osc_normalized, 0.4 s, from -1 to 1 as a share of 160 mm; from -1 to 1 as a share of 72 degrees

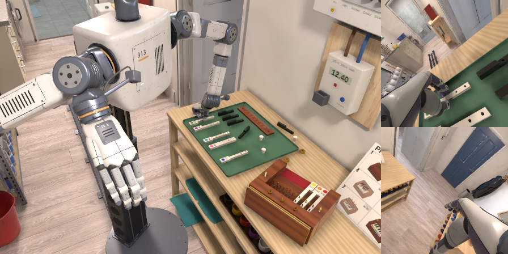R 391 -411 577, 0 0 -100, 94 -34 0, 96, tips 15 -12 123, 21 106 124, 4 106 125, -13 107 122, -28 104 102. L 30 507 19, -3 2 -100, 87 -50 -4, 8, tips 15 -33 124, 24 -55 125, 6 -56 125, -10 -40 64, -21 -39 57. Base. Camera 741 -711 1056, -43 66 -61, 84 55 0

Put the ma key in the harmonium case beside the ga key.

[0.000, 0.000, 0.000, 0.000, 0.000, 0.000, -1.00, 0.000, 0.000, 0.000, 0.000, 0.000, 0.000, 0.000, 0.000, 0.000, 0.000, 0.000, 0.000, 0.000, 0.000, 0.000, 0.011, -0.007, 0.169, 0.006, 0.001, 0.014, 1.00, 0.000, 0.000, 0.000, -0.002, 0.006, -0.002, 0.001, 0.006, -0.003, 0.001, 0.001, -0.022, -0.001, -0.002, -0.015, 0.000, 0.000, 0.000]
